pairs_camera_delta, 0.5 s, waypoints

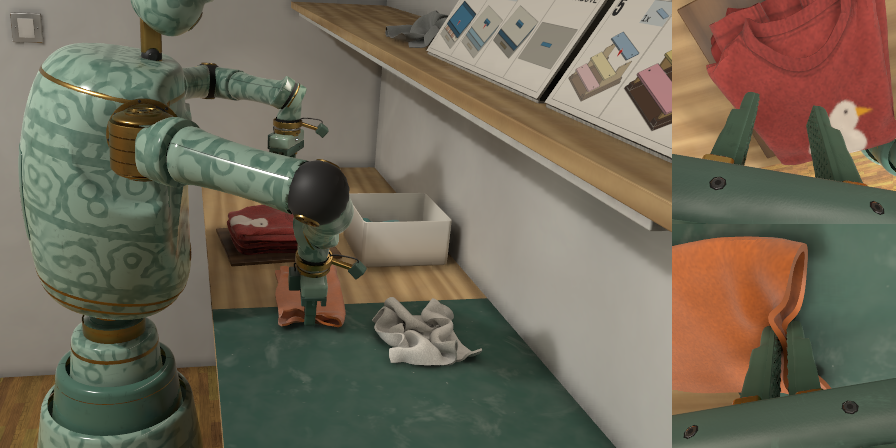R -52 182 1451, -8 83 56, 9 56 -82, 7. L -122 -106 1804, -5 94 35, -32 32 -89, 40. Base. Camera 693, 5 -94 -35

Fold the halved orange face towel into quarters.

R: position x=+1 y=-16 z=-2 rotation rx=+0.0 ry=+0.0 rz=+0.1 grip=-1 | L: position x=+0 y=+0 z=+0 | base forward=+0 left=+0 turn_left=+0.0
